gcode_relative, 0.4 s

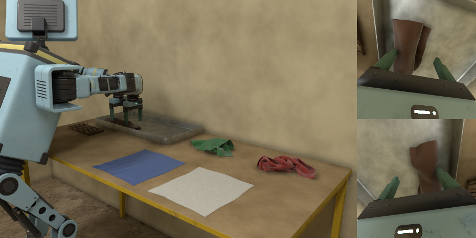R 622 -31 848, 0 -1 -100, -100 0 0, 96. L 619 91 850, 0 -1 -100, 100 0 0, 95. Base. Camera -660 -1459 1366, 74 62 -26, 65 -76 1

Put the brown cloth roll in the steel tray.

T1 G91 G1 X6.3 Y-0.1 Z3.8 A0.0 B0.0 C0.0 S95.7
T2 G91 G1 X6.0 Y-0.3 Z3.9 A0.0 B0.0 C0.0 S95.0
